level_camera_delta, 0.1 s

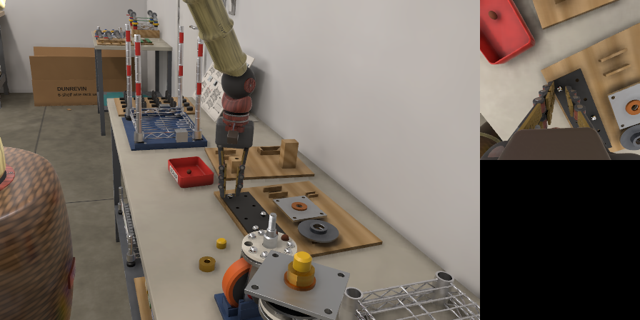R 10 496 1028, -1 100 0, 100 1 -2, 24. Base. Camera 542, 3 38 93, 100 -7 0

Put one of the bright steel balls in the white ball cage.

R500510500500500500500 B500500500
